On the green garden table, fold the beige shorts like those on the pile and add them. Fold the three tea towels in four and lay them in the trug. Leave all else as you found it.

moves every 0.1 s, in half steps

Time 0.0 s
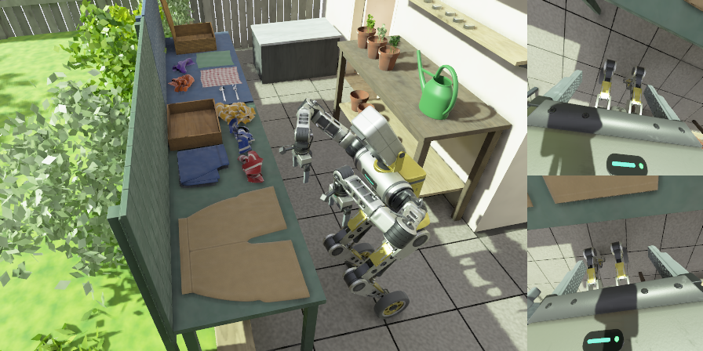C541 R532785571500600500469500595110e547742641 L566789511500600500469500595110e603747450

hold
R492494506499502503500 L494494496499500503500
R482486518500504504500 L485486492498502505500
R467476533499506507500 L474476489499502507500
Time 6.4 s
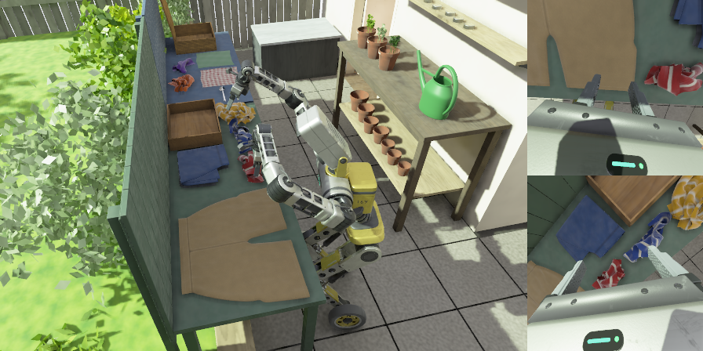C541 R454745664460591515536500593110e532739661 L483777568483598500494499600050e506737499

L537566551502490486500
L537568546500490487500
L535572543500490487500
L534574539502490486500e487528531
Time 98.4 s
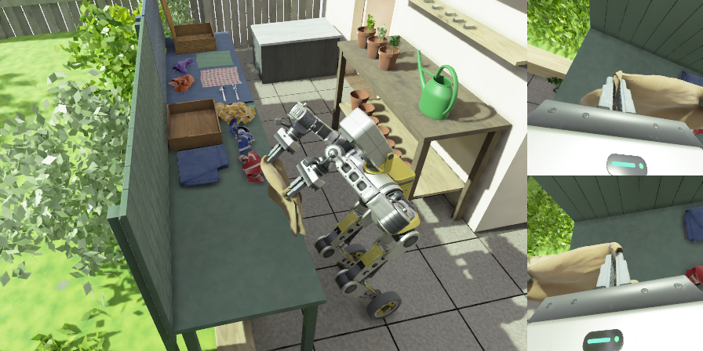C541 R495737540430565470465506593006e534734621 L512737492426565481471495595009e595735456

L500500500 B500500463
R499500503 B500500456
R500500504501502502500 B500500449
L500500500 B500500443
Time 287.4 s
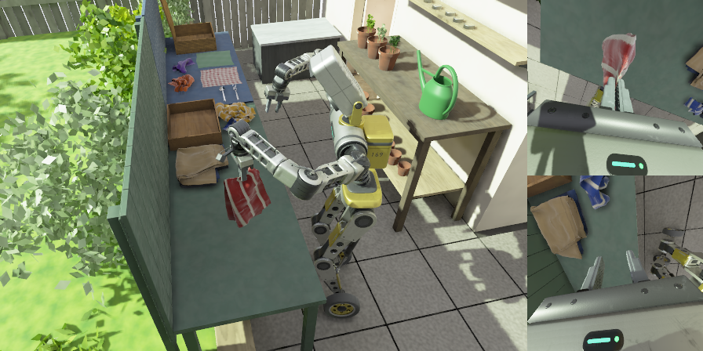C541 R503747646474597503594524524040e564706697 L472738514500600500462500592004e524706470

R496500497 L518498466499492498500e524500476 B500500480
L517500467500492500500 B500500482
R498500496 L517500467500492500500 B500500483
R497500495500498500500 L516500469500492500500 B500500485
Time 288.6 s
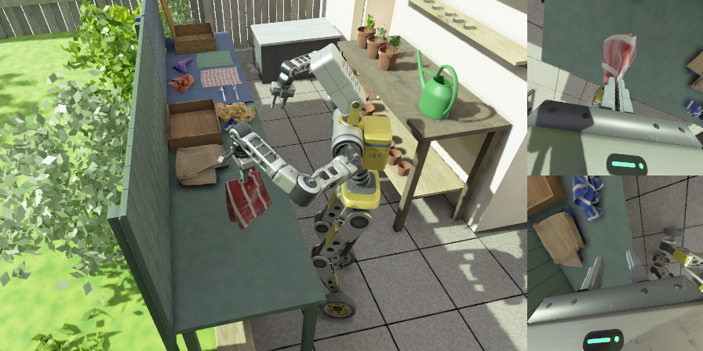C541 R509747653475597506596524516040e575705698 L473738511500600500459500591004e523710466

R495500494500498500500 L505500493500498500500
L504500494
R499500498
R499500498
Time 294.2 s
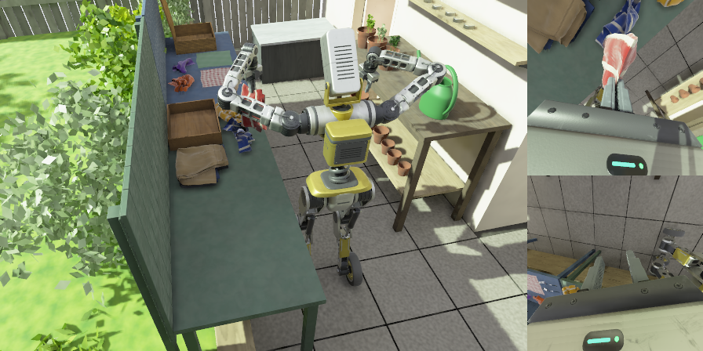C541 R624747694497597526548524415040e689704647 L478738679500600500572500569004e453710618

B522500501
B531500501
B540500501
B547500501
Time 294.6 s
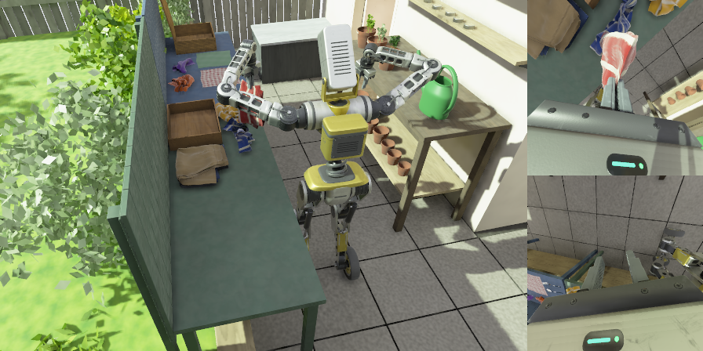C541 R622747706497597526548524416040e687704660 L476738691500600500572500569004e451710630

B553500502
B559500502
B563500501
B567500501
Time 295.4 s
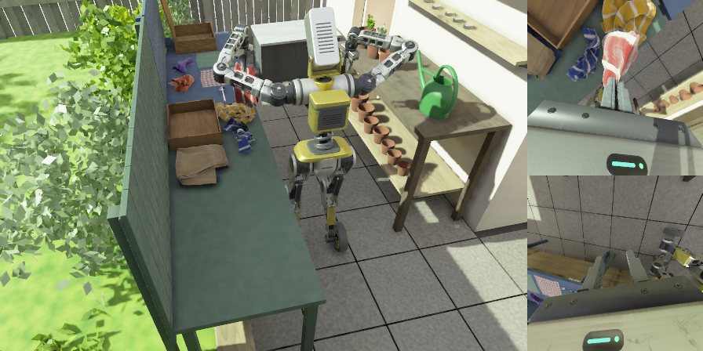C541 R612747762496597526549524416040e678704715 L467738745500600500571500570004e442710683

B565501502
B561500502
B555500501
B549500501
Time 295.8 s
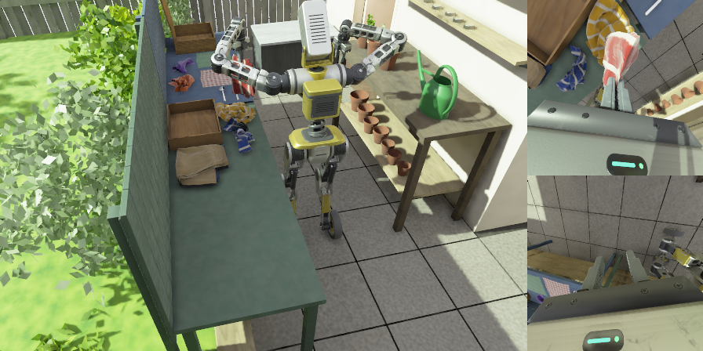C541 R607747788496597525549524416040e673704742 L461738771500600500571500571004e437710709

B543500501
B535500501
B527500501
B518500501
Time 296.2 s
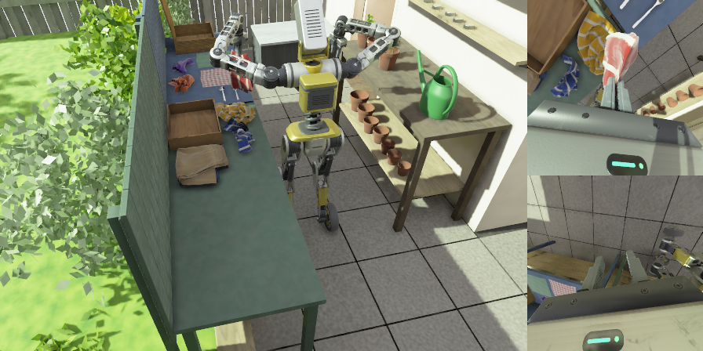C541 R604747804496597525549524416040e670704758 L458738787500600500571500571004e434710724

B508500500
hold
hold
hold
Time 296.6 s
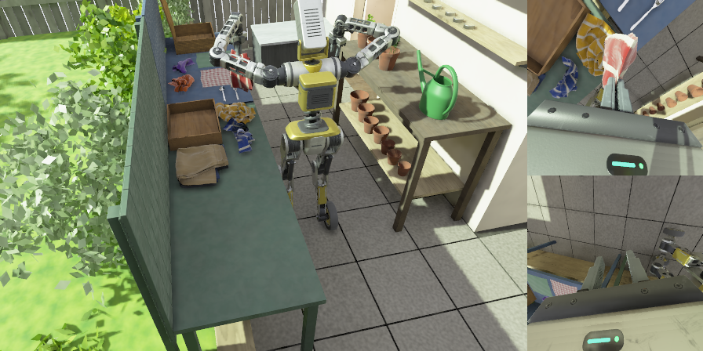C541 R604747805496597526549524416040e670704760 L458738788500600500571500571004e434710726

hold
hold
hold
hold
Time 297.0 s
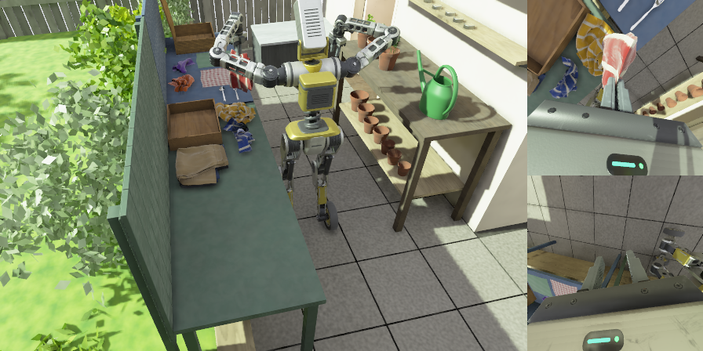C541 R604747806496597526549524416040e670704760 L458738788500600500571500571004e434710726

hold
hold
hold
hold
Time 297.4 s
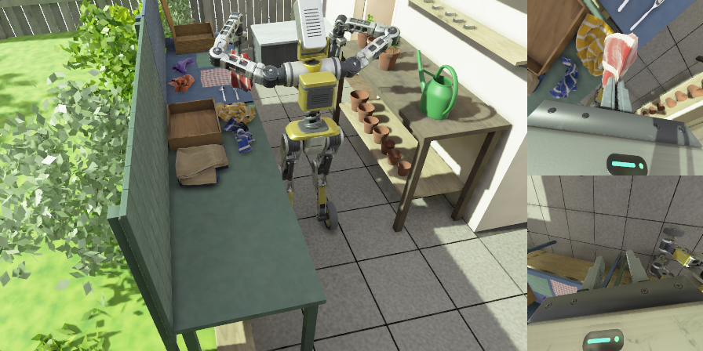C541 R604747806496597526549524416040e670704760 L458738788500600500571500571004e434710726

hold
hold
hold
hold
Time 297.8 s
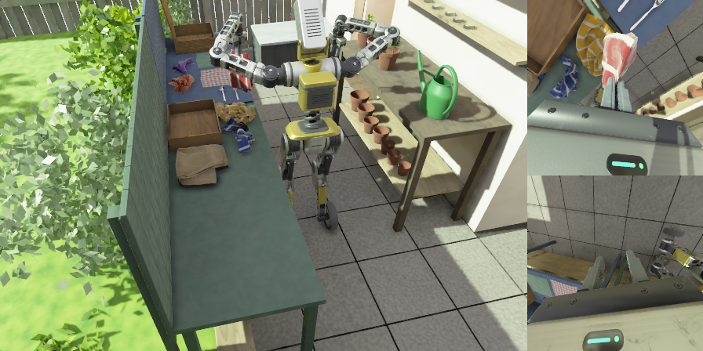C541 R604747806496597526549524416040e670704760 L458738788500600500571500571004e434710726

hold
hold
hold
hold
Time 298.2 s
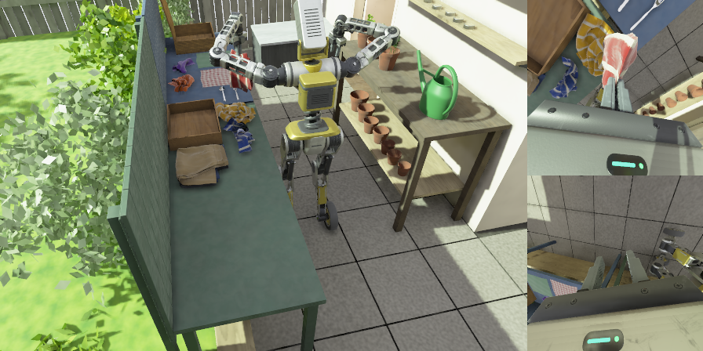C541 R604747806496597526549524416040e670704760 L458738788500600500571500571004e434710726

hold
hold
hold
L489500497500496500500
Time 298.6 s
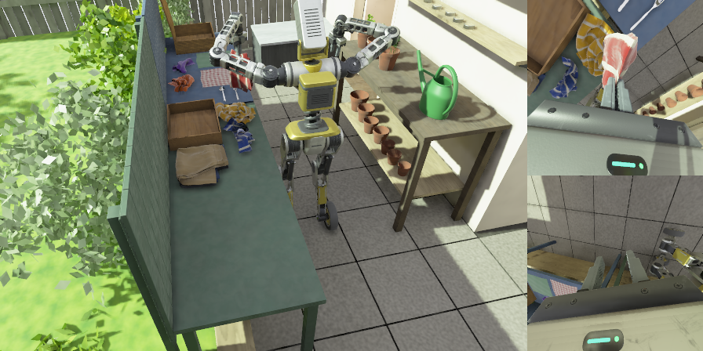C541 R604747806496597526549524416040e670704760 L458738788500600500571500571004e434710726

L478500493501492502500
L467500488502490504500
L457500486502486504500
L453500484502484504500
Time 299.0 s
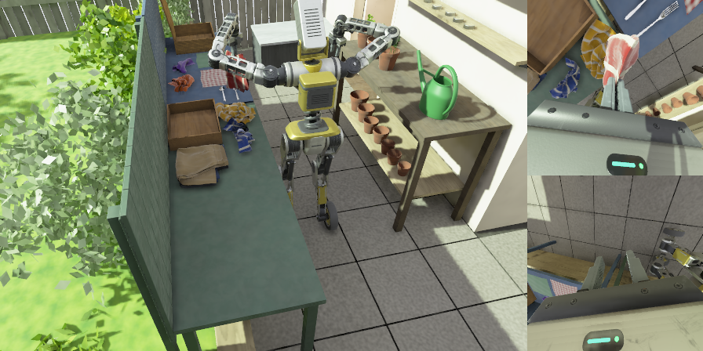C541 R604747806496597526549524416040e670704760 L450738786498600501564501577004e432712722

L452498484503484505500
L453498484503484505500
L453500484503484505500
L453500484503484505500
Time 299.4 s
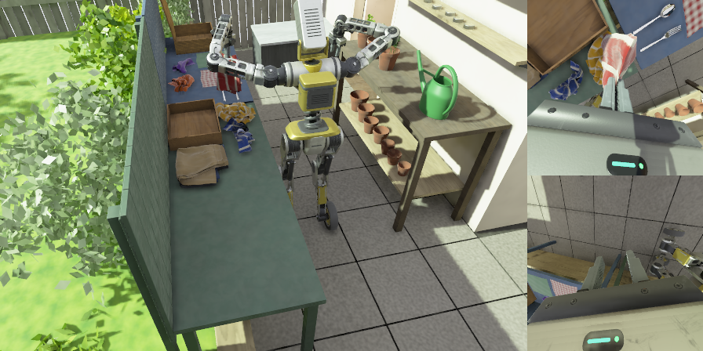C541 R604747806496597526549524416040e670704760 L440738782494600502554501584004e430714717

L452500484502484504500
L452500484502484504500
L453500484503484505500
L452500482503484505500
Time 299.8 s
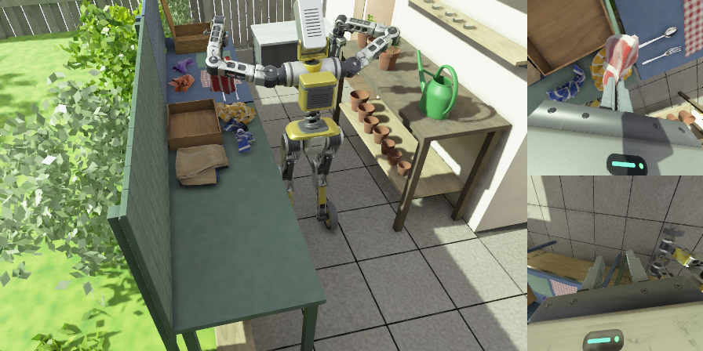C541 R604747806496597526549524416040e670704760 L429738778490599503543501590004e429716713

L453500484502484504500
L453500484502484504500
L453500484503484505500
L453498484503484505500e498502483
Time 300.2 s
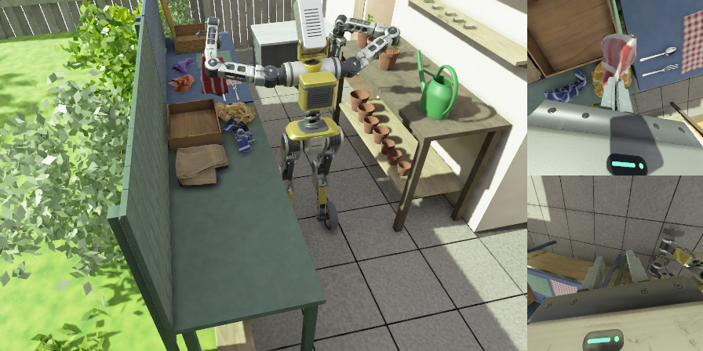C541 R604747806496597526549524416040e670704760 L419738775487599504532501595004e429718710

L453498484503484505500e499498485
L453500484503484505500
L452500482502484504500
L453500484502484504500
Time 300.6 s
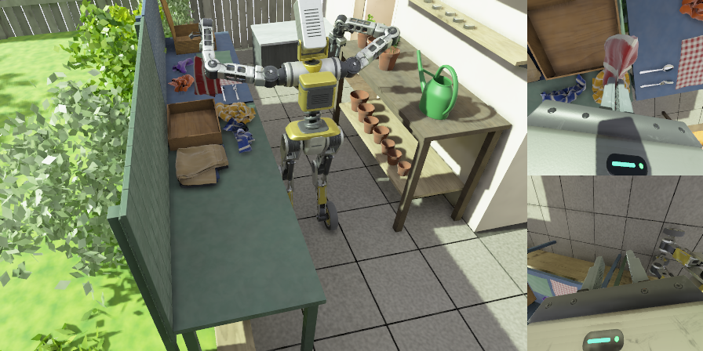C541 R604747806496597526549524416040e670704760 L409738771484599503521500598004e428718707

L453502484502484504500
L453502484504486503500
L453502484503486501500
L455504483503486501500
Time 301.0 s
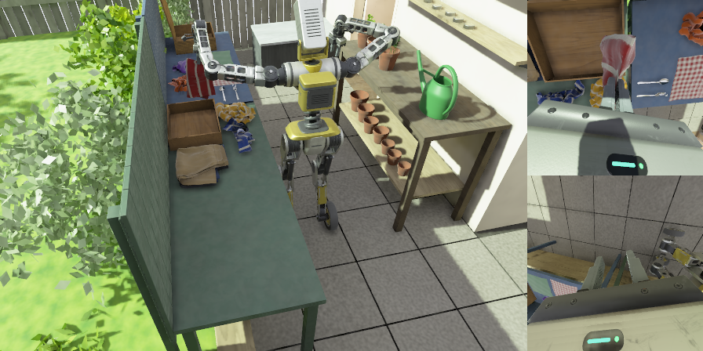C541 R604747806496597526549524416040e670704760 L399739767482598504510498600004e428719705

L455504483503486501500
L455506483503486501500
L456508484504486503500
L455508483504486503500
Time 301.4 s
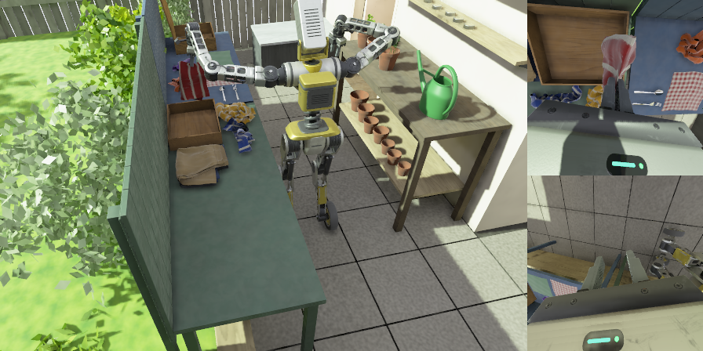C541 R604747806496597526549524416040e670704760 L389740764481598504499496600004e428720704

L455510483504486500500
L456512484504484500500
L457516486505482502500
L465520489505482502500
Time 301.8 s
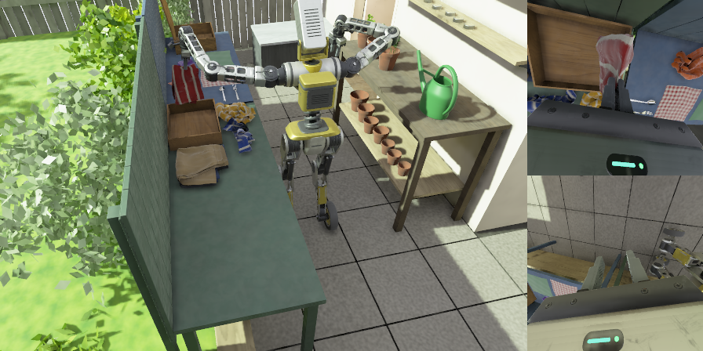C541 R604747806496597526549524416040e670704760 L380743760480598505487492599004e428721704

L473526491504486500500
L482536496504492498500
L488544499503498496500
L491548500503500496500
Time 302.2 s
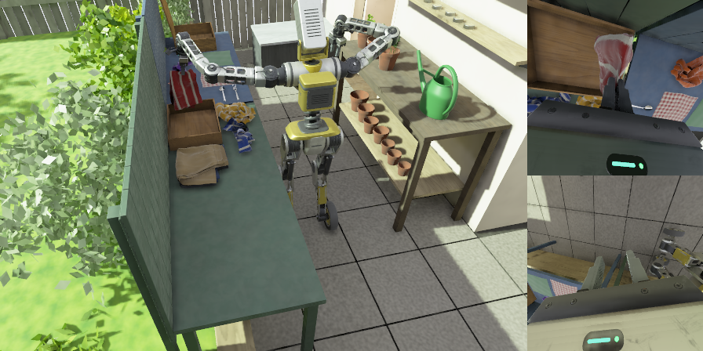C541 R604747806496597526549524416040e670704760 L376752759482598507482490598004e428723703

L494548501503500496500
L496548502
L497546504501500497500
L497538504
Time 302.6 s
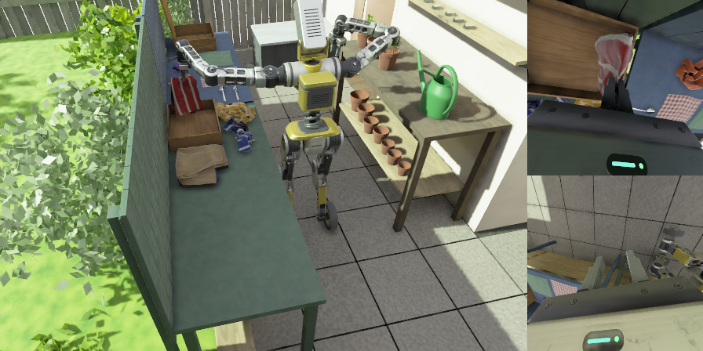C541 R604747806496597526549524416040e670704760 L375762760484598507481490598004e427725701

L499528503502500499500
L501514502
hold
hold
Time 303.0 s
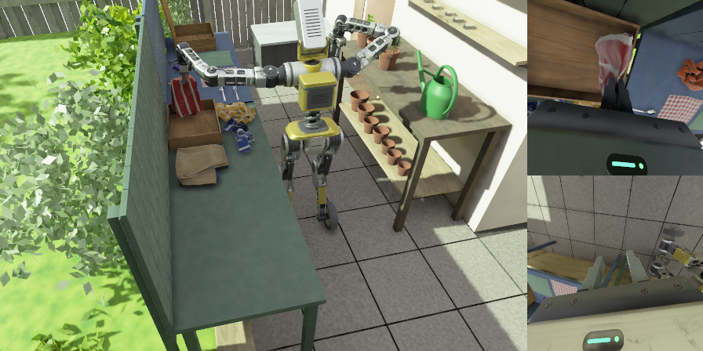C541 R604747806496597526549524416040e670704760 L375765760484598508481489598004e427726700

hold
hold
hold
hold
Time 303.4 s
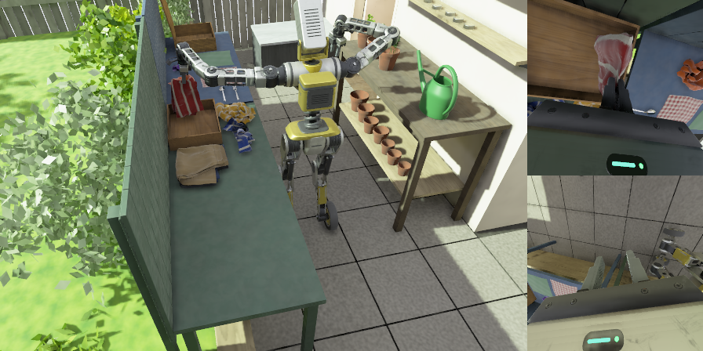C541 R604747806496597526549524416040e670704760 L375765760484598508481489598004e427726700

hold
hold
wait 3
L500506496501500497500
L502514490503500496500
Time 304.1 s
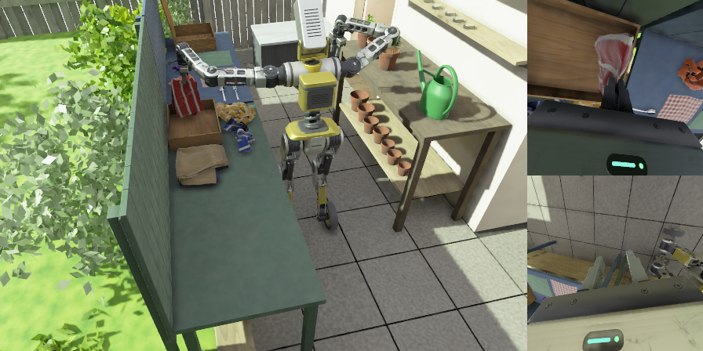C541 R604747806496597526549524416040e670704760 L375765760485599509481489598004e427726700

L502524483504500495500
L504530478506502495500
L506530472506502495500
L506526472505500497500
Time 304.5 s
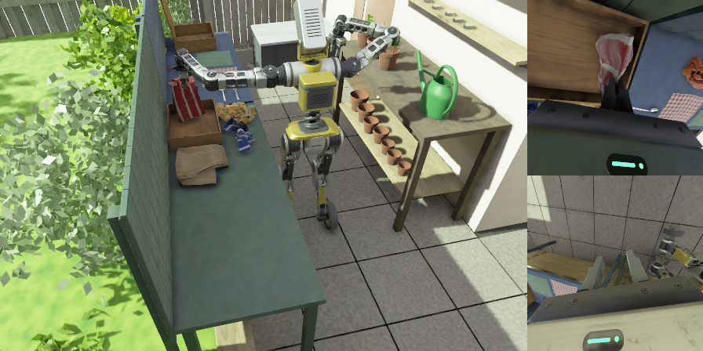C541 R604747806496597526549524416040e670704760 L376771755489599513482485597004e428729694

L506524472505500497500
L507524470505500497500
L508522467505500497500e509520461
L506520468506502499500e510522463
